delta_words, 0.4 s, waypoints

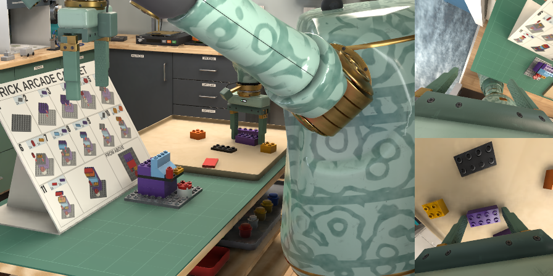R 118 478 1856, 0 100 0, -80 0 59, 77. L -183 193 1063, 0 100 0, 20 0 98, 110. Base. Camera 499, 0 25 97, 100 -1 0

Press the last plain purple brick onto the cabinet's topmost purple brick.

R right 0 tipaway 0 close 25 L right 0 B500500500
